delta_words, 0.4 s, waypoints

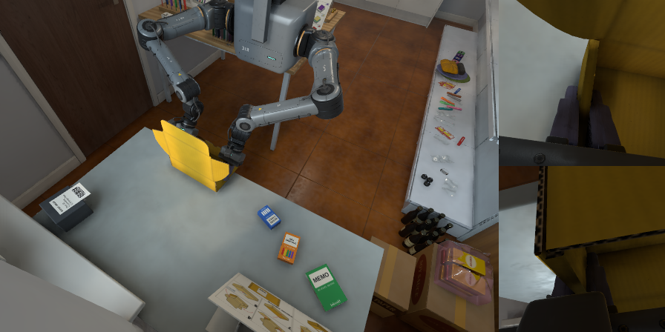R -255 889 759, -31 82 -48, 84 0 -54, 13. L -51 889 631, -31 82 -48, -84 0 54, 13. Base. Camera 1705, 5 79 61, 100 -6 0

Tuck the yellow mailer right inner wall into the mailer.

R left 15 down 1 near 24 ccw 2 close 5 L left 9 down 1 near 17 ccw 2 close 5
